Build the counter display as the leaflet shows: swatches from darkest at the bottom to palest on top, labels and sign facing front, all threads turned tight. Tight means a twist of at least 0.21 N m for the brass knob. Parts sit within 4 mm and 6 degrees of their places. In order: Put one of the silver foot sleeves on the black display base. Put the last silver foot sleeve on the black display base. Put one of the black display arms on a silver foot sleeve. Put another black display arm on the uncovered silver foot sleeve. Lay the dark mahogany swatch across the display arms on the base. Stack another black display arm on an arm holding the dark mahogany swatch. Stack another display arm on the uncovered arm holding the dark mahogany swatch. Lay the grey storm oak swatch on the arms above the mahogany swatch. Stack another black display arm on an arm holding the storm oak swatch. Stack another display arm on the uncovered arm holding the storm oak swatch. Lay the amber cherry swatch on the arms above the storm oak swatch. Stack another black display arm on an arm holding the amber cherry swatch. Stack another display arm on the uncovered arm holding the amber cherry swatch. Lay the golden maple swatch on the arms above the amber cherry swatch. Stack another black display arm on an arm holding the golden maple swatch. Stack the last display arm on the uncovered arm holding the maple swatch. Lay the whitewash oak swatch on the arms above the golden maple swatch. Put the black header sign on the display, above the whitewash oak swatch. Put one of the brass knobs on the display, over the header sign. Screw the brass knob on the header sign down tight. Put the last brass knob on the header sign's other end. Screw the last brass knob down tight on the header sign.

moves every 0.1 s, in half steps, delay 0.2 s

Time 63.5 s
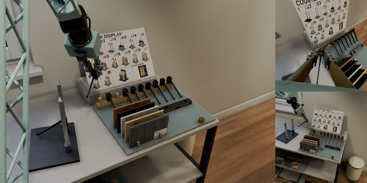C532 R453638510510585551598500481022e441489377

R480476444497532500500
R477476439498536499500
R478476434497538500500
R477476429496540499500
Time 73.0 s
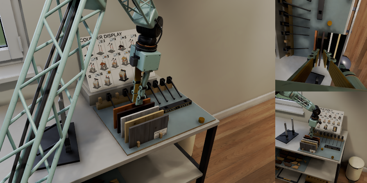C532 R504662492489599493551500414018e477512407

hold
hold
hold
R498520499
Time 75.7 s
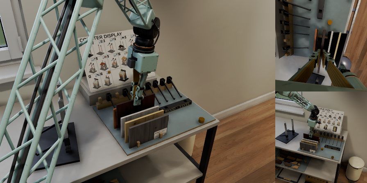C532 R503660490490599494551500414008e476511406

R460416484485518506500
R458434485480524510500
R460446484476530512500
R461454485474532510500
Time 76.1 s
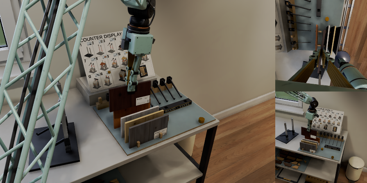C532 R495641487488599490543496410008e470504398

R462460483474532510500
R462464483474532510500
R464466484476532512500
R464468484475532513500
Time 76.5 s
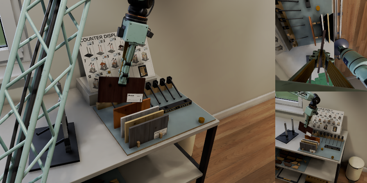C532 R487631484478595478522482404008e470505400

R464470484475532513500
R464472484475532513500
R465472486474532510500
R464474484474532510500
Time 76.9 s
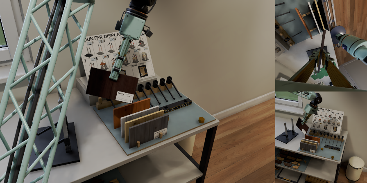C532 R479625481465589469502468405008e471507403

R463476486476532512500
R463476486476532512500
R463476486476532512500
R461476485476532512500
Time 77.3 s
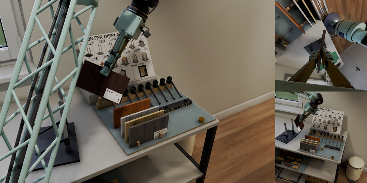C532 R471619478452580465484452414008e473509405

R462478483476532512500
R461480485476532512500
R460480484476532512500
R457482484474532510500
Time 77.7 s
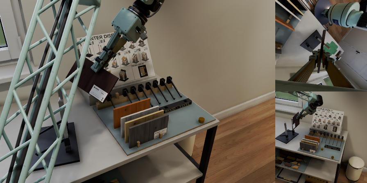C532 R463614475439571465469438428008e475509404

R455484483476532512500
R452488483476532512500
R451488482477532510500
R449492481475532509500
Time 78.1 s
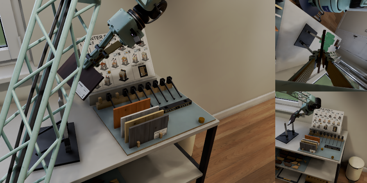C532 R454611472427560469460425448008e476507401

R445498480475532509500
R440508479475532509500
R434518477477530510500
R427534473484522508500
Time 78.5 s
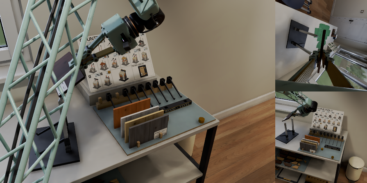C532 R443610468417551478456415471008e474503396

R418552472490512503500
R418570472
R428584475
R451598485
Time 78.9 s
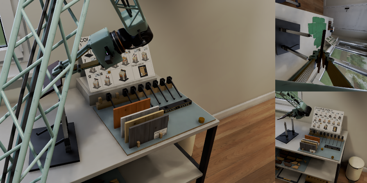C532 R427618462412545485457411485008e471501393

R473610492
R492616497
R501618498
R504618501
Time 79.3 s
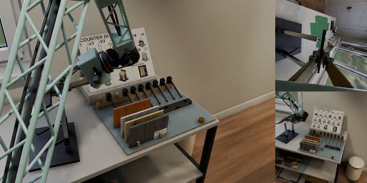C532 R417638460412545484457411485008e469506402

R504616501
R504608501
R507594501
R509574502
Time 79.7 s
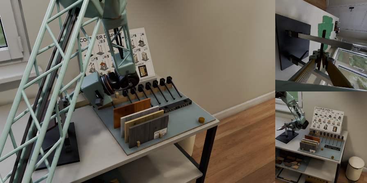C532 R418663460412544484458410486008e474520418

R507552501
R506532502
R504518501
R503508500
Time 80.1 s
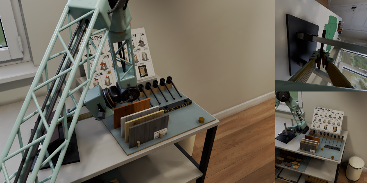C532 R419677460412545484457411486008e478531427

hold
hold
hold
R502508501499500502500
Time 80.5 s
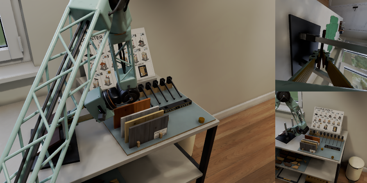C532 R420679460412546484456411486008e478532428

R503516502498500503500
R502522501
R501522498
R498518499
